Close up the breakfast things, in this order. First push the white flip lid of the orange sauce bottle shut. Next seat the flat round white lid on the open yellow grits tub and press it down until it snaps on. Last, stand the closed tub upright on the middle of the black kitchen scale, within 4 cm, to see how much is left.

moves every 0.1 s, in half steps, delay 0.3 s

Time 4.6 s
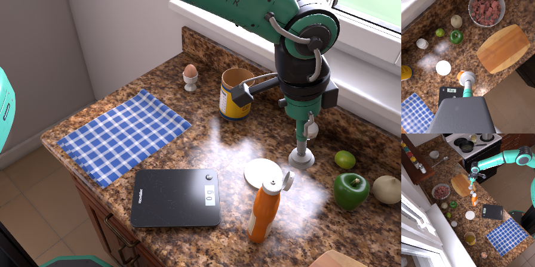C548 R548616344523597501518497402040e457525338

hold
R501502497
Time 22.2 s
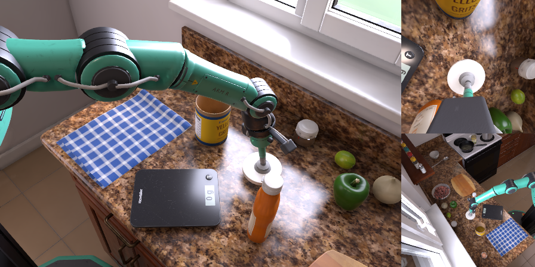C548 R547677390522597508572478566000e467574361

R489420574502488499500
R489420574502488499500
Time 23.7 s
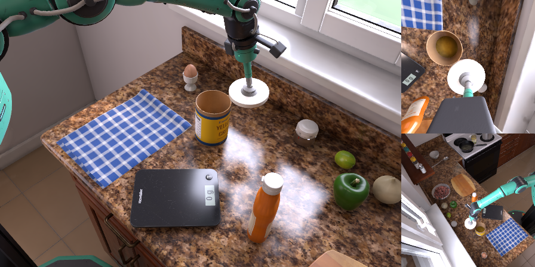C548 R537643422522596514557476578000e458554374

R507502501
R508504503
R510504504
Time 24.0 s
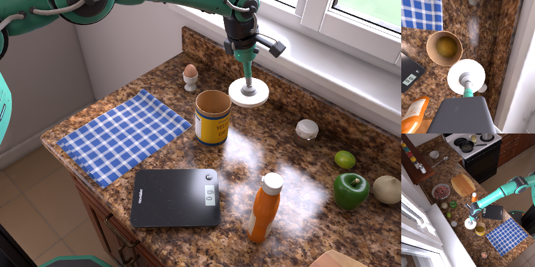C548 R537643422522596514557476578000e458554374

hold
R506502504501500497500
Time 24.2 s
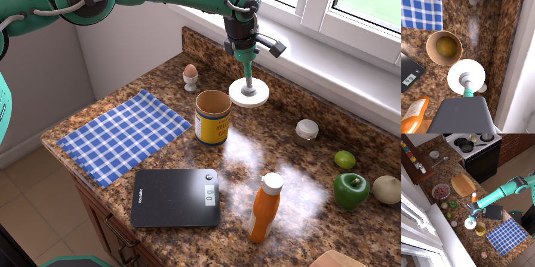C548 R538643422522596514557476578000e459554374

hold
hold
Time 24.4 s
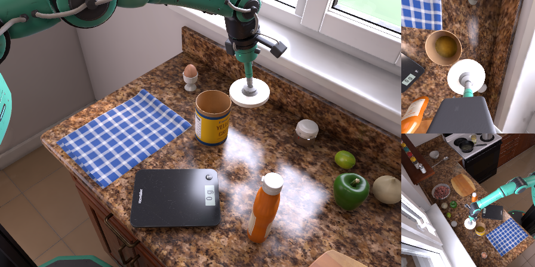C548 R538644422522597514557476578000e459555374

R487506501503498503500
R470508500507494506500
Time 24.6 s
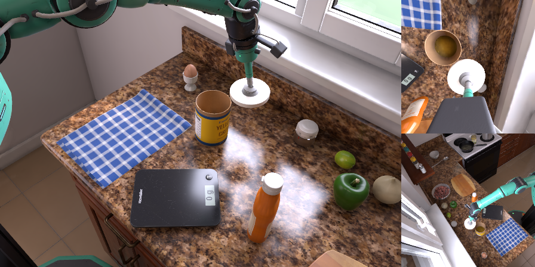C548 R538643422523596514557475578000e459555374

R450510499510492509500
R435512499512492512500
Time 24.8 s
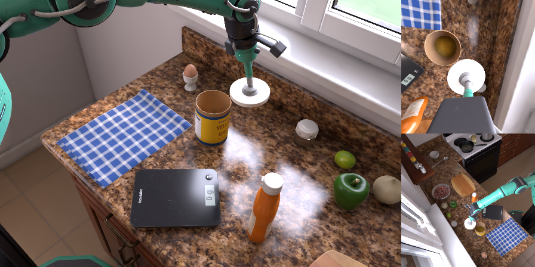C548 R537644423522596515557475578000e458554374

R428514499510492513500
R434514502510492513500
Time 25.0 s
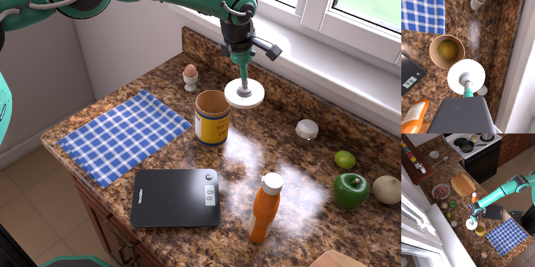C548 R531645422519596518555474579000e457548373

R454520504511492511500
R476524506509496507500
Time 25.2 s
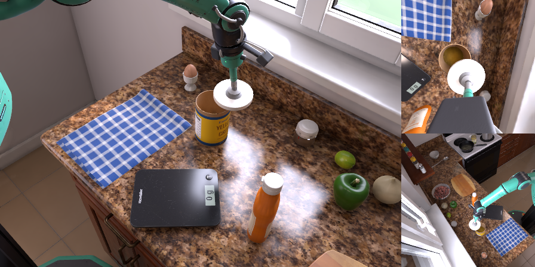C548 R525646422515596522554474580000e456545372

R492524508
R497522508
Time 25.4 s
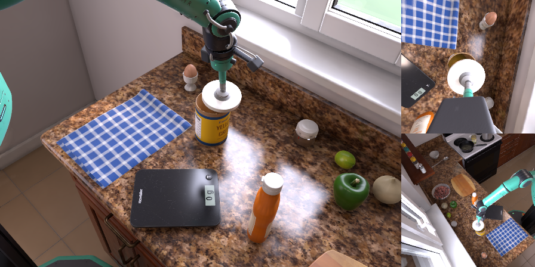C548 R518647422510596525553473580000e455541371

R498514512500498500500
R497508514499496498500
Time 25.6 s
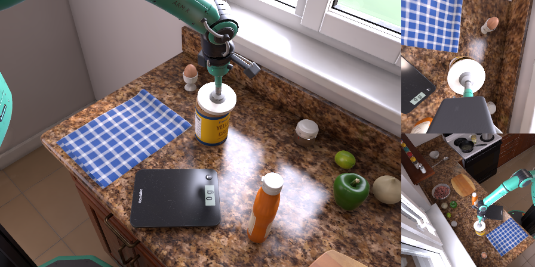C548 R517650422507596528553472580000e455541370

R498504516497498497500
R499504513494500496500
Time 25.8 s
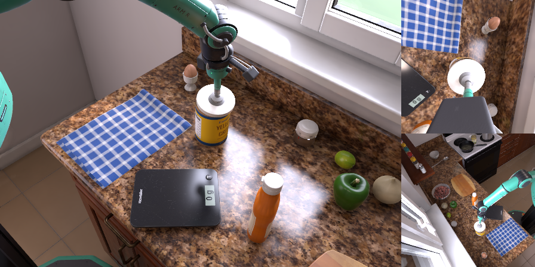C548 R516652423507596528553472580000e455542371

R500506511489500494500
R501508508486500493500
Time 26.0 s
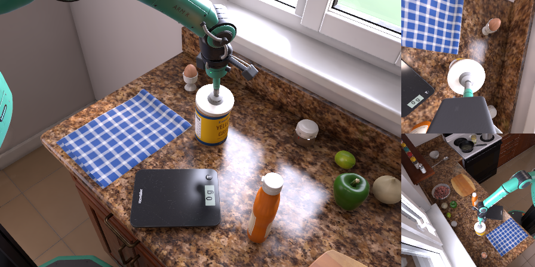C548 R515652424507596527551473581000e455543372

R502512506484500494500
R503512503484500494500
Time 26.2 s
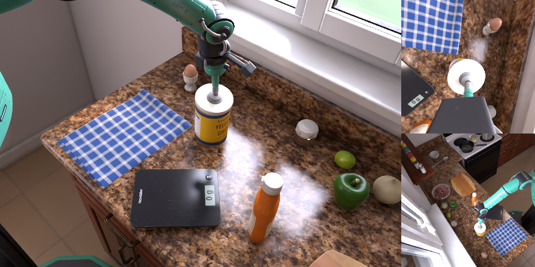C548 R515653425508597524551475582000e454544373

R505508502489502494500
hold
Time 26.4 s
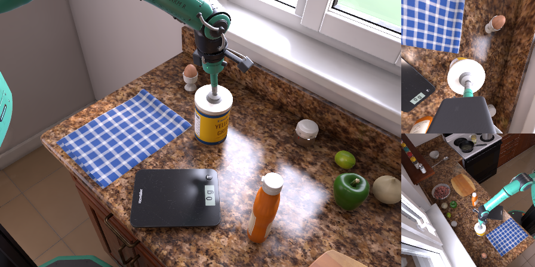C548 R515654426511598517550480584000e453545376

hold
hold
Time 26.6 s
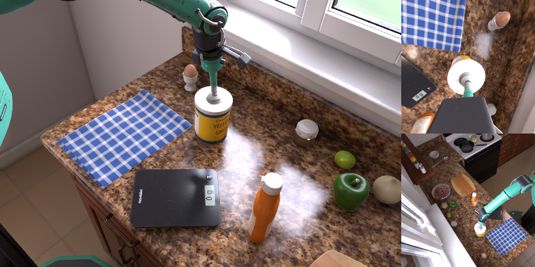C548 R515654426512598513550483585000e453546377

hold
R502512499
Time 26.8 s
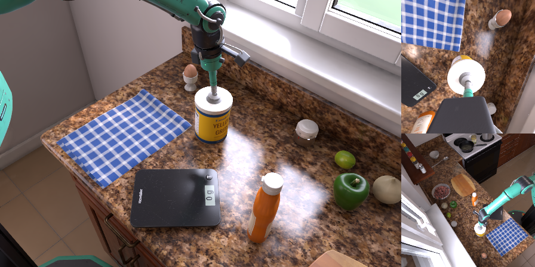C548 R515654427513598512551483585000e452547378

R502518499
R502524499
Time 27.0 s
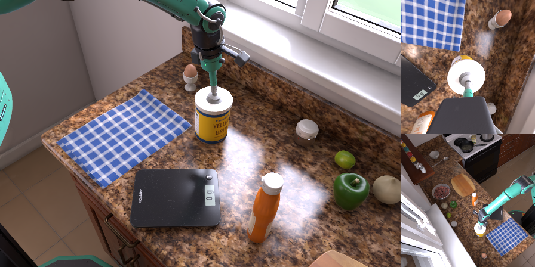C548 R515654426513598512551483585000e452547378

R504530498
R504532498
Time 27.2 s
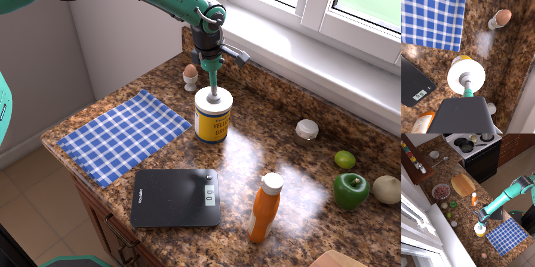C548 R515655426513598512551483584000e452547378

hold
R503522497
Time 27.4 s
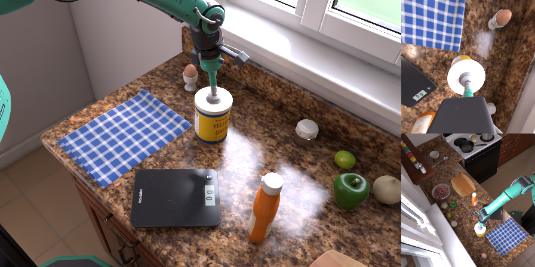C548 R515655426514598512551482584000e453547378

R503510497
R504490498
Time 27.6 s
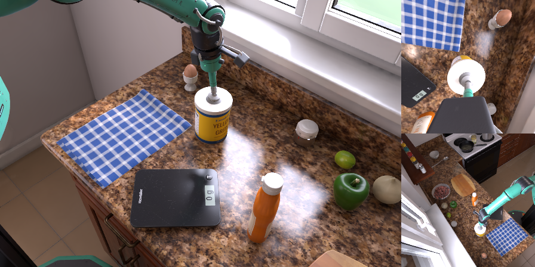C548 R515655427514598512551482584000e453548378

R502470499
R501454502
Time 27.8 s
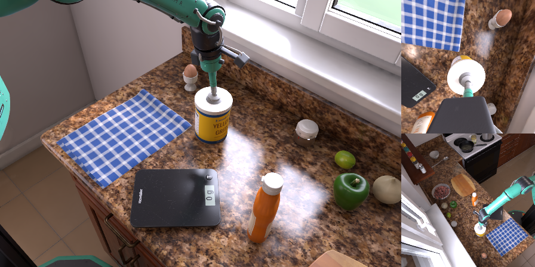C548 R515655426513598512551483584000e453548378

R498454501
R500472500
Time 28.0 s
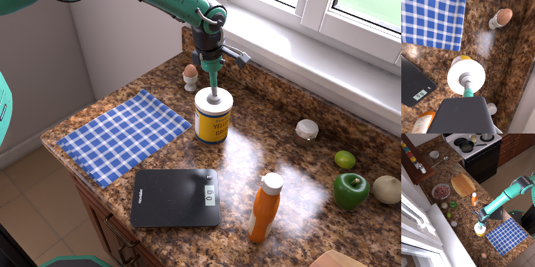C548 R515654426513599512551483584000e453547378

R504488500
R505498502
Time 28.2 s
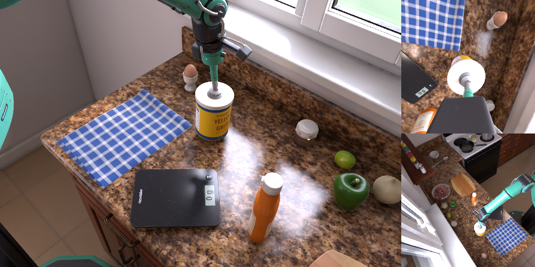C548 R515648426513598512551483585000e451542377

R505500502
hold
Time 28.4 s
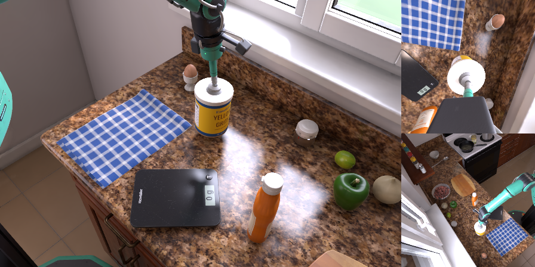C548 R515646426513598512551483585000e451541377

hold
hold
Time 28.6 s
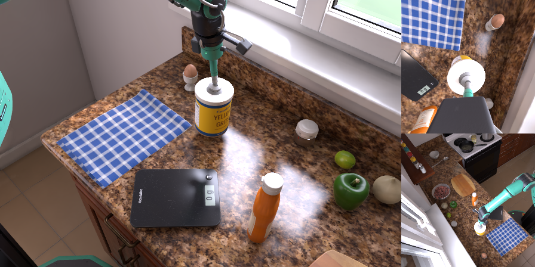C548 R515646426513598512551483585000e451542377

hold
R502500499
hold
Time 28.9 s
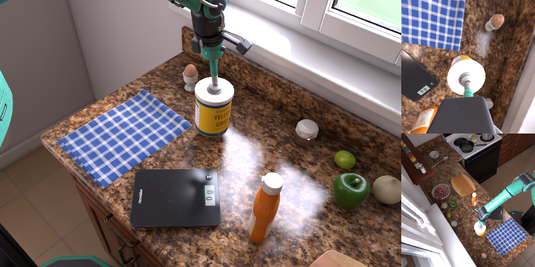C548 R515646426513598512551483585000e451541377

R502500499
hold
hold
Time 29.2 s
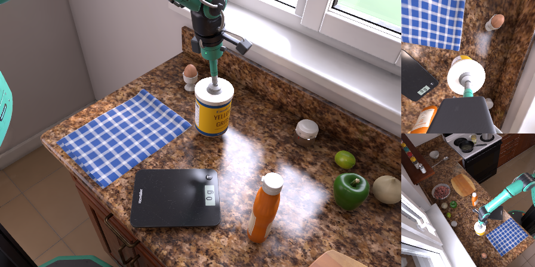C548 R515646426513598512551483585000e451541377

R493500479502502499500
R481498454502504499500
R470498428502506499500
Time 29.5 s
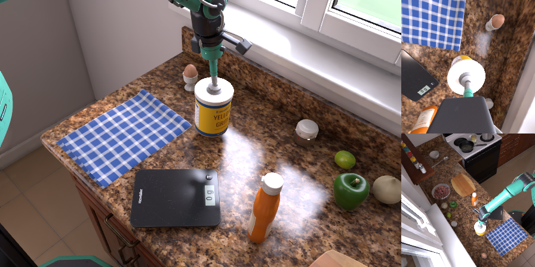C548 R515646426513598512551483585000e451541377

R461498410500510500500
R457502401498512501500
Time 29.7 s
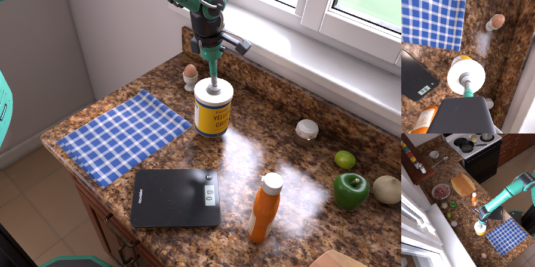C548 R514646424513598512551483584000e450539376

R457504401498512501500
R458506398499514503500
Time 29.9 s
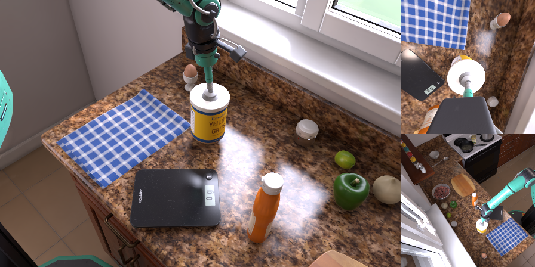C548 R511646417514598512553482583000e449533372

R458504398501514502500
R456502399500516500500
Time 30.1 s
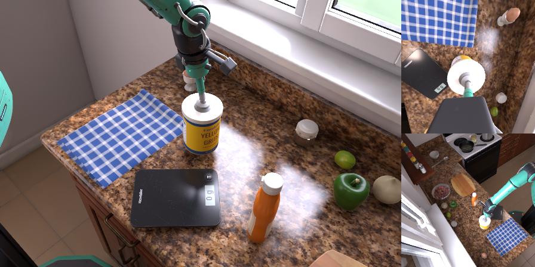C548 R506646407514598512557482580000e446527368

R455500402498516501500
R461502412498516501500
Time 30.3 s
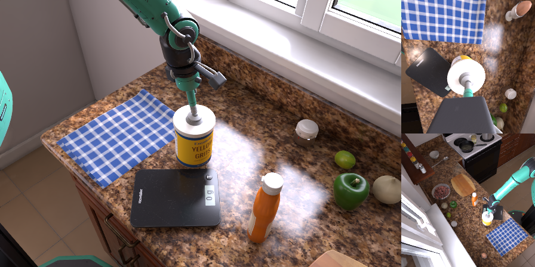C548 R501647396514598511561483578000e444522363

R469506426500514500500
R479514450500510500500
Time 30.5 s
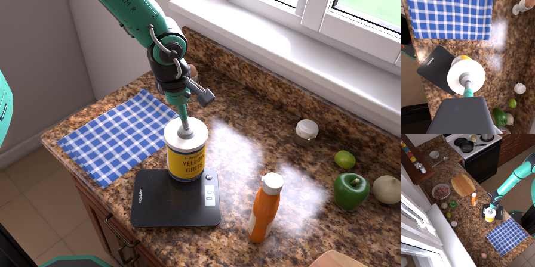C548 R495647385515598510565482574000e442518357

R488518470498508501500
R496518484
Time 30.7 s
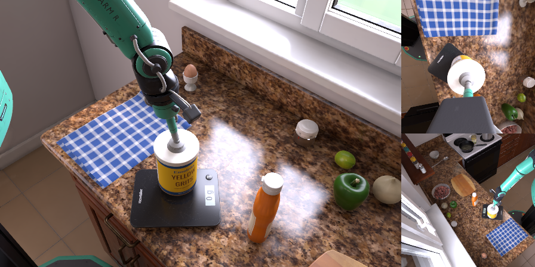C548 R491647375515598509569483570000e440515353

R500512496500500500530
R502508499
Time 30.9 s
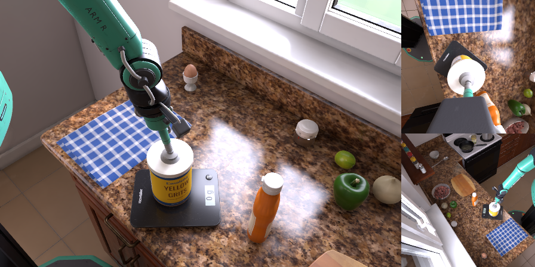C548 R488649369516598509572483567000e439514350

R502508499500500500500
hold
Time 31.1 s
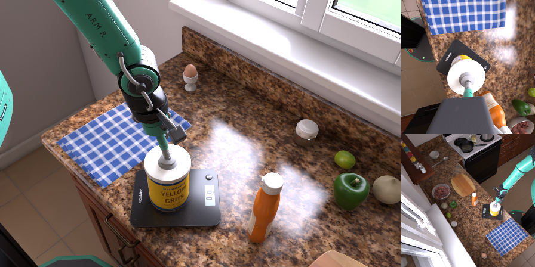C548 R487651368515599507574484566000e440515350

hold
hold
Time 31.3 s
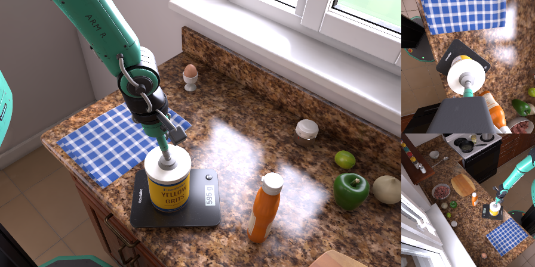C548 R487651368515599508573484566040e440515350

hold
hold
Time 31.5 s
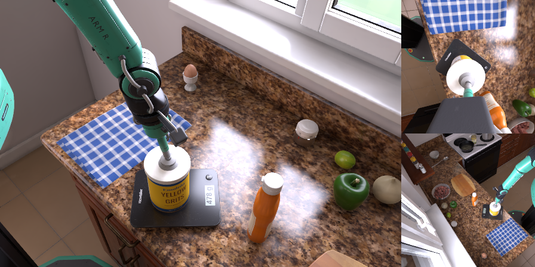C548 R487652368515599507573484566040e440515350

hold
R497476497
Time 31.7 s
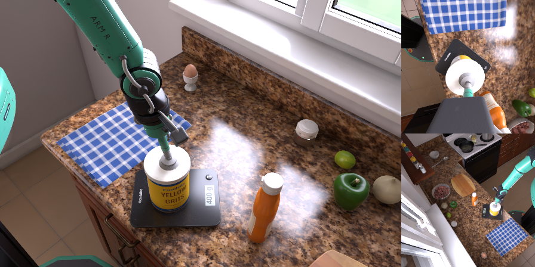C548 R487652368515599507573484566040e440515350

R497448497
R491420495
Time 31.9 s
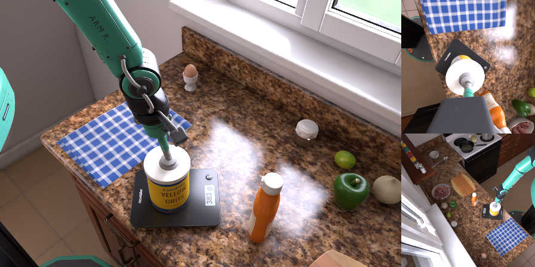C548 R487652368515599507573484566040e440515350

R484410492
R481420491
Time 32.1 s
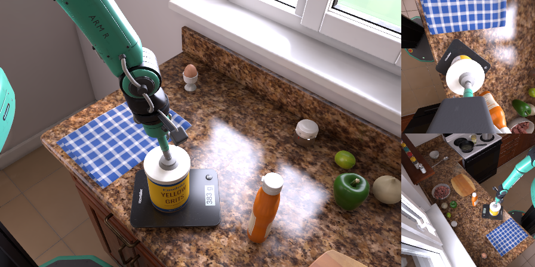C548 R487650368515599507573484566040e439514350

R484444494
R494470496e483482496
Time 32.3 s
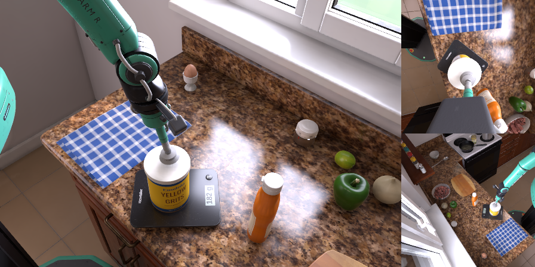C548 R487642368515599508573484566040e434509348

Re500492500
R501500497
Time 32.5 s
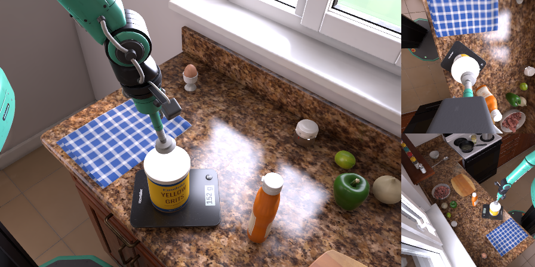C548 R484631367516598508573483566040e425502345

hold
hold
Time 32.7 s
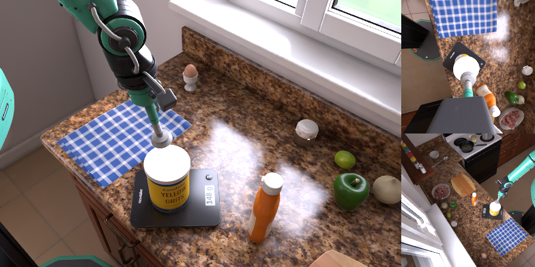C548 R484629367516598508573483566040e424502345

hold
R497498497
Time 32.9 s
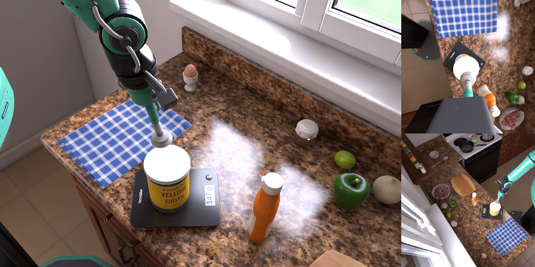C548 R484629367515599507573484566040e425501345

R496496495
hold
hold
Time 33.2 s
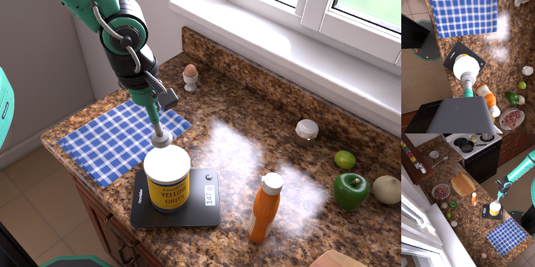C548 R484629367515599507573484566040e425501345

hold
hold
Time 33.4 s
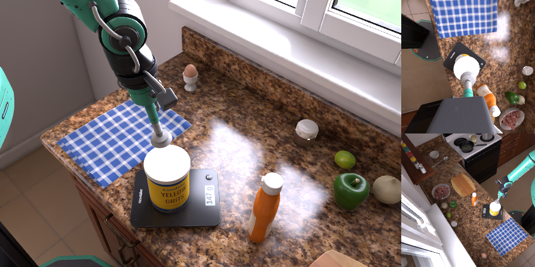C548 R483629366515599507573484566040e424501344

hold
hold
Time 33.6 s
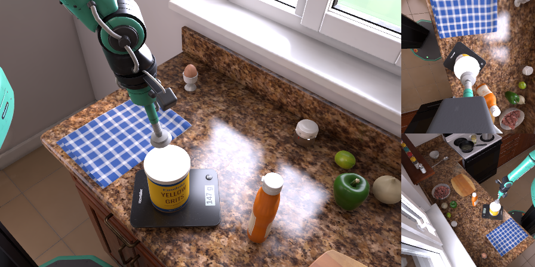C548 R483629366515599507573484566040e424501344

hold
hold
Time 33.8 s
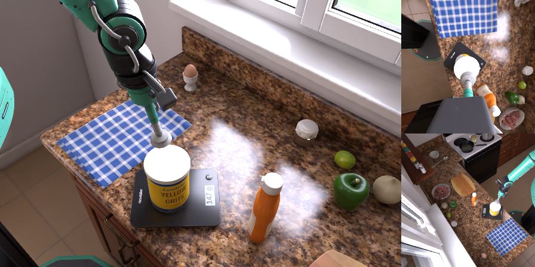C548 R483629366515599507573484566040e424501344

hold
hold
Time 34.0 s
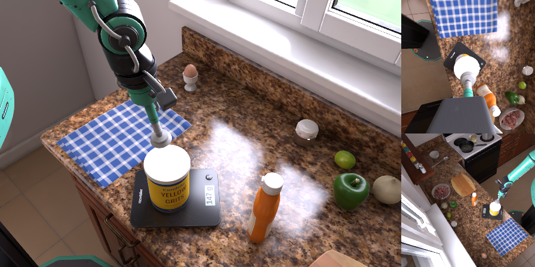C548 R483629366515599507573484566040e424501344

hold
hold
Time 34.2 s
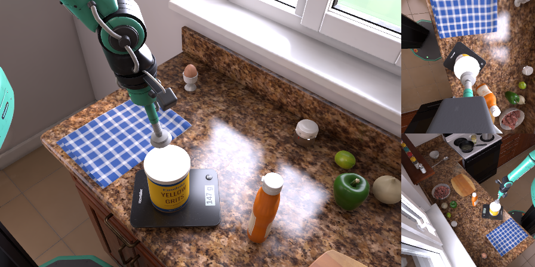C548 R483629366515599507573484566040e424501344

done
